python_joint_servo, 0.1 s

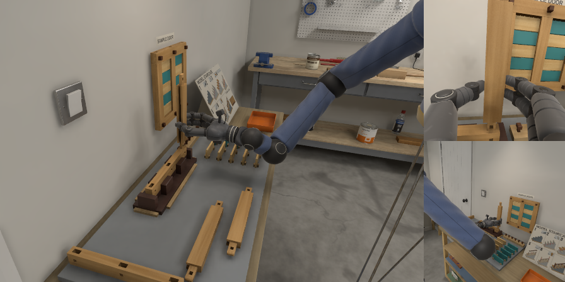R joints 34 43 -82 102 71 -32 122, 848 -260 204, 99 -11 3, -11 -99 0, 33, tips 0 -28 176, 15 28 178, -15 27 178. Torso joints 881. Base. Camera 492 643 637, 23 -85 -46, -96 -28 4
arm.servo_j([0.594, 0.747, -1.438, 1.785, 1.236, -0.565, 2.129])
arm.gripper.move(0.033)
arm.move_thumb(0.000, -0.028, 0.176)
arm.move_index(0.015, 0.028, 0.178)
arm.move_middle(-0.015, 0.027, 0.178)
torso.move(0.881)
base.move(0.000, 0.000, 0.000)

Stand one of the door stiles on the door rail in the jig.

arm.servo_j([0.585, 0.740, -1.437, 1.765, 1.233, -0.553, 2.141])
arm.gripper.move(0.018)
arm.move_thumb(0.000, -0.004, 0.166)
arm.move_index(0.015, 0.008, 0.172)
arm.move_middle(-0.015, 0.008, 0.171)
